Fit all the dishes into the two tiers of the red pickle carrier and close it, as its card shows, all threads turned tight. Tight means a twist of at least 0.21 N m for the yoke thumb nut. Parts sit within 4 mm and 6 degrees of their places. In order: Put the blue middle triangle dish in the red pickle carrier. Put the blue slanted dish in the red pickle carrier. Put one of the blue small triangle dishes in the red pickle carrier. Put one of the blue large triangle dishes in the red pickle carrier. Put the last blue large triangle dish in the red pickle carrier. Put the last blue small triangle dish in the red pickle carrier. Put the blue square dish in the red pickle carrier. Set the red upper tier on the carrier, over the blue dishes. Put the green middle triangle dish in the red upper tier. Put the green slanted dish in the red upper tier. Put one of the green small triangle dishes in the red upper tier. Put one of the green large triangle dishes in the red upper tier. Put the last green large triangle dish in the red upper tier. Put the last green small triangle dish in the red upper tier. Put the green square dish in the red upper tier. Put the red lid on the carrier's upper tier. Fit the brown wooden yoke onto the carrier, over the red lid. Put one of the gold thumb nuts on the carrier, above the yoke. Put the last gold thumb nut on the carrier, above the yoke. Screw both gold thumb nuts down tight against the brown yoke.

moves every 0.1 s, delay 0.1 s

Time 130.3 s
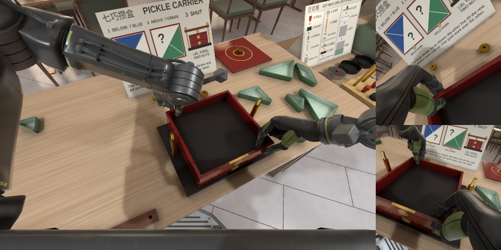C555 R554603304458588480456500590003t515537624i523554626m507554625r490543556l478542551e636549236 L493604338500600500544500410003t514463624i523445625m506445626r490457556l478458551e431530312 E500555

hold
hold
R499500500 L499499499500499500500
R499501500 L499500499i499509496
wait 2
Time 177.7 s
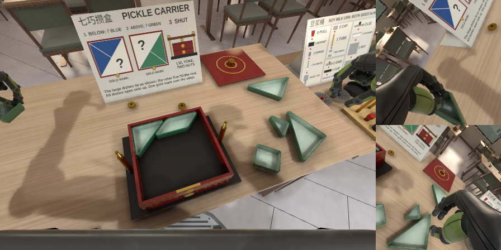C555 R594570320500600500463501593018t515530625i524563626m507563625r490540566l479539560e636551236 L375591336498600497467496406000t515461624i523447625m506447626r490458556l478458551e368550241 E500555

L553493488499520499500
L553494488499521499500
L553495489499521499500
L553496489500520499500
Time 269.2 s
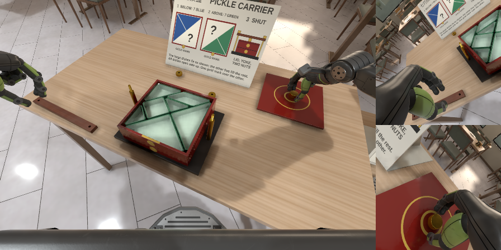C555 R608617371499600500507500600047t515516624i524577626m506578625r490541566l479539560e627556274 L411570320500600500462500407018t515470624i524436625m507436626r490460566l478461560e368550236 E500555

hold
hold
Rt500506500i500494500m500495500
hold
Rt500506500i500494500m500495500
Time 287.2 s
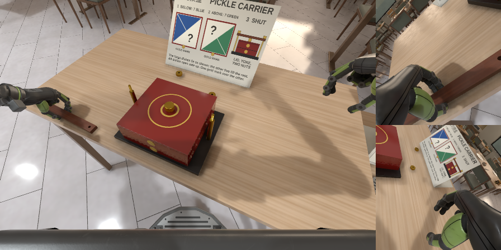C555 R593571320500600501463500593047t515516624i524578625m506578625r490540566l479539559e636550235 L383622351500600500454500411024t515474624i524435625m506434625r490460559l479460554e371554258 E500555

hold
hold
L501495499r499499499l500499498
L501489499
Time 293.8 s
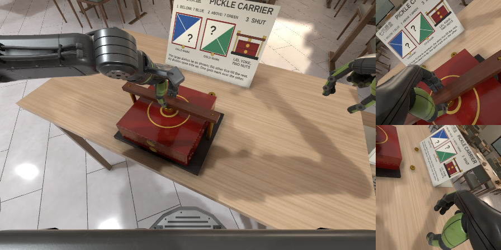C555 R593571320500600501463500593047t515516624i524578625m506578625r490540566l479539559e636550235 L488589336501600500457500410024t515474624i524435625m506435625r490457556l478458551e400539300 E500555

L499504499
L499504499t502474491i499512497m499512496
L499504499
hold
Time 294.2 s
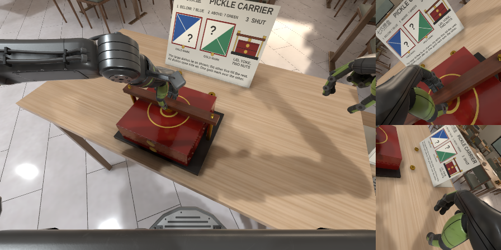C555 R593571320500600500463500593047t515516624i524578625m506578625r490540566l479539559e636550235 L488591336500600500458500409024t515474624i524434625m506434626r490457556l478458551e400540301 E500555

L499501499
L499499499
hold
hold
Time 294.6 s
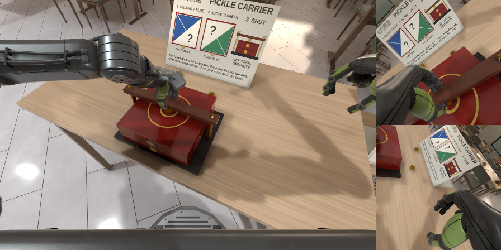C555 R593571320500600501463500593047t515516624i524578625m506578625r490540566l479539559e636550235 L488591336500600500458500409024t515473624i524434626m505434626r490457556l478458551e400540301 E500555

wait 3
Lt501486496i499507498m500507497
Lt500499500i500501500m500501500
Lt500502500i500498500m500498500
Lt500503500i500496500m500496500
Lt500508500i500490500m500491500r500501502l500501501
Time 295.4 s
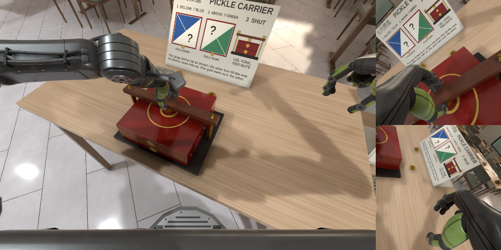C555 R593571320500600501463500593047t515516624i524578625m506578625r490540566l479539559e636550235 L488591336500600500458500409027t515476625i524433626m506433626r490457556l478458551e400540301 E500555

Lt500510500i500490500m500490500r500502504l500502504
Lt500506500r500503505l500501503
Lr500501506l501501505
Lt500499500i499500500m501500500r500500504
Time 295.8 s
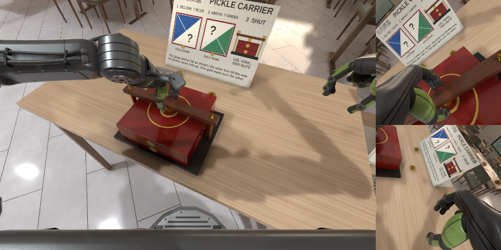C555 R593571320500600501463500593047t515516624i524578625m506578625r490540566l479539559e636550235 L488591336500600500457500410047t515485624i524423626m506423626r490459560l478460554e400540301 E500555

Lm501501499r500499503l500500503
L497494499r500500502l500500502
L495483498
L487474496r500501501
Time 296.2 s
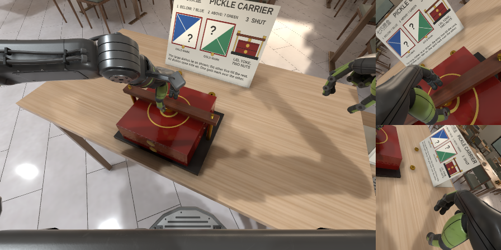C555 R593571320500600501463500593047t515516624i524578625m506578625r490540566l479539559e636550235 L487590336500600500457500409046t515484624i523423626m506423625r490459564l478460558e400540301 E500555

L476471494r500501501l501500501
L465473492500499500500
L455477490
L450481489500499500500l500501501
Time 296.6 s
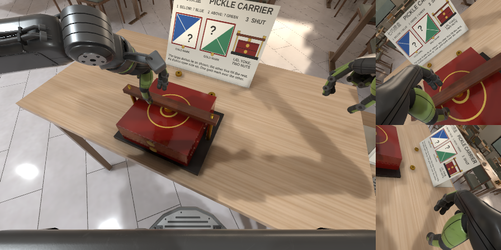C555 R593571320500600501463500593047t515516624i524578625m506578625r490540566l479539559e636550235 L478579334500600500458500409046t515484624i523423626m507423625r490460566l479460559e392536293 E500555

L449486488500499500500e466504455
L448489488500499500500e469507452
L448492488500499500500e474511452
L448494489
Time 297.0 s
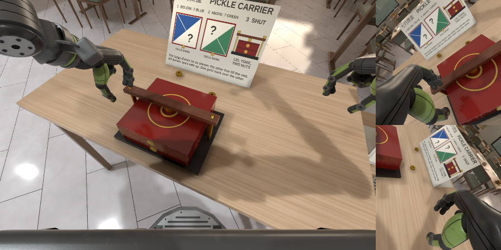C555 R593571320500600501463500593047t515516624i524578625m506578625r490540566l479539559e636550235 L456573329500600500459500409046t515484624i523423626m507423625r490460566l479461560e377538274 E500555

L448495489500499501500
L447496489
L448497489500499500500
L451498490500499500500
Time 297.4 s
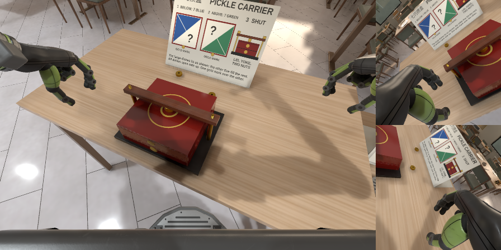C555 R593571320500600501463499593047t515516624i524578625m506578625r490540566l479539559e636550235 L433571325500600501461501408046t515484624i523423626m507423625r490460566l479461560e369545253 E500555

L458498491
L466498493500499501500
L475499495
L483499497
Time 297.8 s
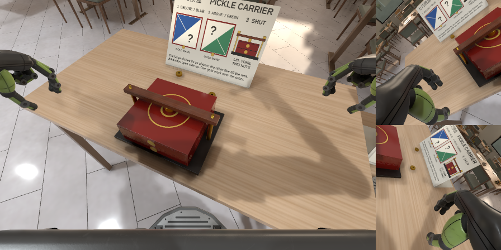C555 R594571320500600501463499593047t515516624i524578625m506578625r490540566l479539559e636550235 L415570321500600501462501408046t515484624i523423626m507423625r490460566l479461560e368550238 E500555

hold
L499500500
hold
hold
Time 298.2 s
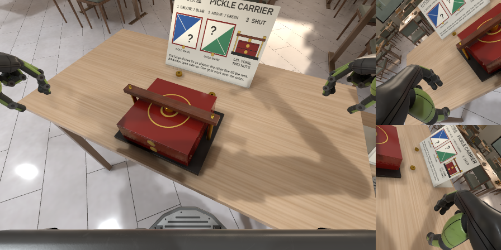C555 R593571320500600501463499593047t515516624i524578625m506578625r490540566l479539559e636550235 L410570320500600501462501407046t515484624i523423626m507423625r490460566l479461560e368550236 E500555

hold
hold
L501499501
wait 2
L500500500
hold
B500500499
B500500491
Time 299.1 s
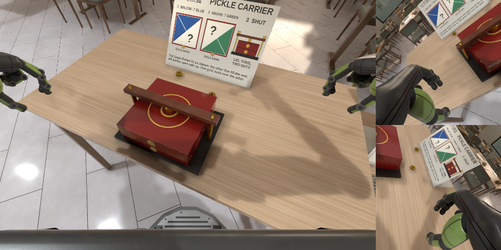C555 R593571320500600501463499593047t515516624i524578625m506578625r490540566l479539559e636550235 L410570320500600501462501407046t515484624i523423626m507423625r490460566l479461560e368550236 E500555

B500499474
B500499457
B499498446
B499498443
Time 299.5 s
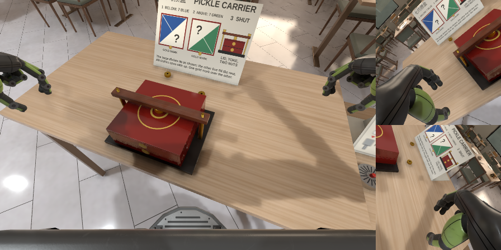C555 R593571320500600501463500593047t515516624i524578625m506578625r490540566l479539559e636550238 L410570320500600501462501407046t515484624i523423626m507423625r490460566l479461560e368550233 E500555

B500498450
B500499464
L499500501 B500500482
hold
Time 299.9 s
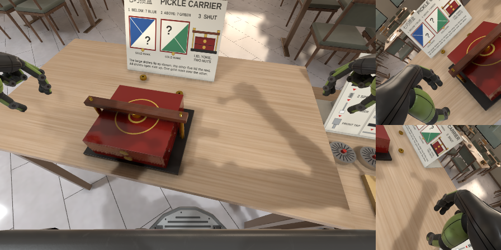C555 R593571320500600501463499593047t515516624i524578625m506578625r490540566l479539559e636550236 L410570320499600501462500407046t515484624i523423626m507423625r490460566l479461560e367550235 E500555

hold
hold
hold
L503509505500499500500t500498500i500503499m500502500
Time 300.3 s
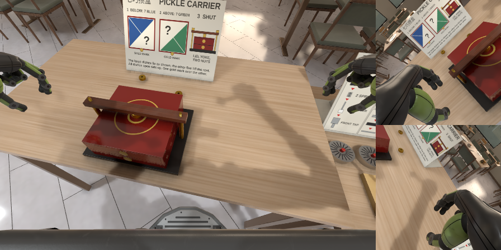C555 R593571320500600501463499593047t515516624i524578625m506578625r490540566l479539559e636550235 L410571320500600501462501407046t515484624i523423626m507423625r490460566l479461560e368550236 E500555

L505519511500497500500t501493499i500504499m500503500l500500499
L510523522500494500500t500499500i500501500m500500501
L515520533500492500500t501491499i500505500m500504500r500499499l500499499
L520516541500490500500t500502500i501500500m499500500r500499500l501500500
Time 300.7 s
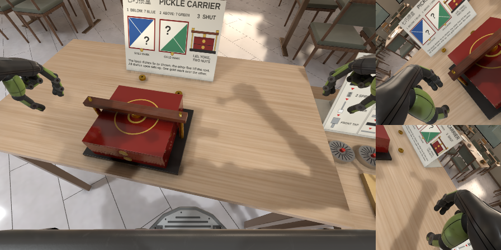C555 R593571320500600501463499593047t515516624i524578625m506578625r490540566l479539559e636550235 L414578328500600500468500405040t515480624i523425625m507425626r490460566l478461559e368550240 E500555

L522513545500489500500i500499500m500500499r500500501
L523511548500488500500m500498500l500500501
L523509548501488500500i500499500e517493553
L523507548501489501500e521493552
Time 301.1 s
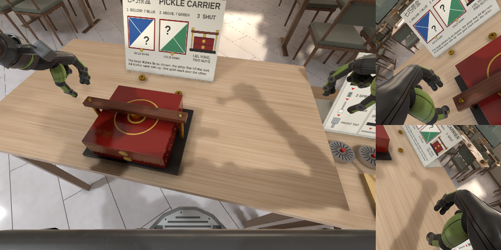C555 R593571320500600501463500593047t515516624i524578625m506578625r490540566l479539559e636550235 L423584347500600499484499401041t515481624i523425625m506425625r490460566l479461560e371547260 E500555

L522506548501489501500e525493550
L522508547501489500500
L522508547501489500500
L522509547501488500500
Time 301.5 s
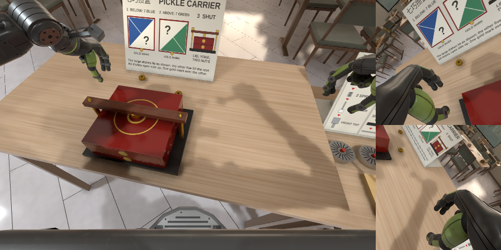C555 R593571320500600501463500593047t515516624i524578625m506578625r490540566l479539559e636550235 L433588368500600500501500400041t515481624i524425625m506425625r490460566l478461560e382544282 E500555

L522511546501488500500
L522515545501489500500
L521519544501489501500
L519524541501490501500e546509530
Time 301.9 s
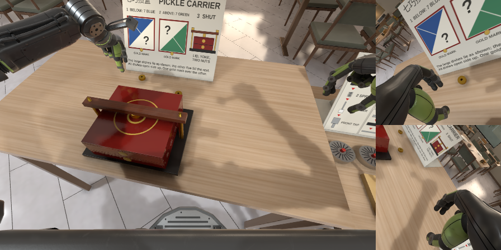C555 R593571320500600501463500593047t515516624i524578625m506578625r490540566l479539559e636550234 L443594388500600499517499402041t515481624i524425625m506425625r490460566l478461560e398546300 E500555

L516529535501491500500e544511525
L511531525501493500500
L506530516501495500500
L502526508501497500500
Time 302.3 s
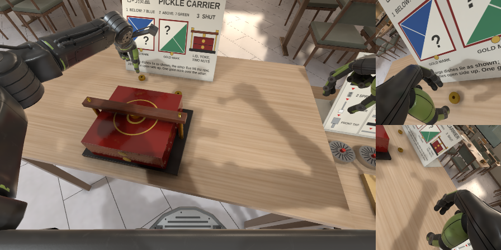C555 R593572319500600500463500593047t515516624i524578625m506578625r490540566l479539559e636550234 L449607401500600499529499404041t515481624i524425625m506425625r490460566l478461560e416552310 E500555

L500520503
L500510500501499500500
L499502499
hold
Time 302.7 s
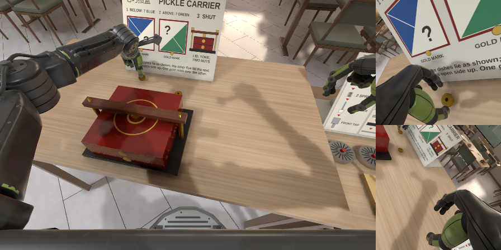C555 R593571319500600501463500593047t515516624i524578625m506578625r490540566l479539559e636550234 L450615403500600500531500405041t515481624i524425625m506425625r490460566l478461560e421557312 E500555

hold
hold
hold
L498498499
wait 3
L499508497
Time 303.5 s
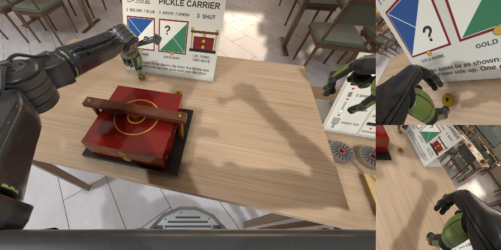C555 R593571319500600501463500593047t515516624i524578625m506578625r490540566l479539559e636550234 L450615403500600500531500405041t515481624i524425625m506425625r490460566l478461560e421557312 E500555

L499516496
L499517496
L499512498
L500506499
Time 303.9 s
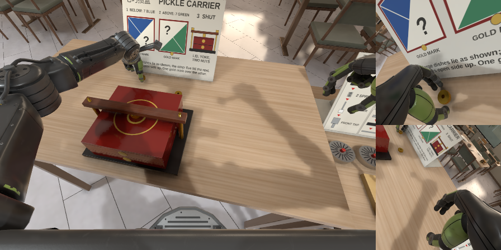C555 R593571319500600500463500593047t515516624i524578625m506578625r490540566l479539559e636550234 L450620402500600500531500405041t515481624i524425625m506425625r490460566l478461560e421559312 E500555

hold
L499499499
hold
L499499499t500495500i500504500m500505500
hold
